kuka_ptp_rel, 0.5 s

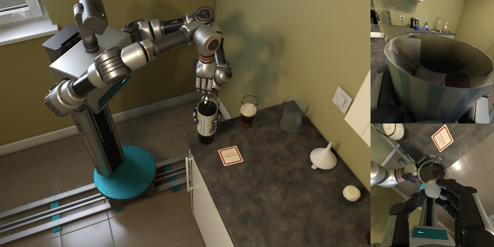R joints 132 -7 -112 60 139 -92 136, 592 52 338, 0 0 -100, 22 -98 0, 20, tips 0 -18 145, 23 17 146, 0 20 147, -23 12 145. L joints 103 40 -119 96 -139 -26 -34, 606 23 158, 28 -96 -11, -95 -29 8, 58, tips 0 41 144, 23 -32 145, 0 -35 146, -23 -39 146. Torso joints 691. Base. Camera 1010 -816 1250, -34 55 -76, 87 48 -4

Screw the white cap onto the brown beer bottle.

R: PTP_REL {A1 0.43, A2 -0.69, A3 -1.15, A4 -0.81, A5 1.28, A6 0.18, A7 8.12}
R: GRIP(4.8)
R: SET_index({index_x 0.0, index_y -1.7, index_z -0.1})
R: SET_middle({middle_x 0.0, middle_y -1.4, middle_z -0.8})
R: SET_ring({ring_x 0.0, ring_y -1.1, ring_z 0.0})
L: GRIP(43.4)
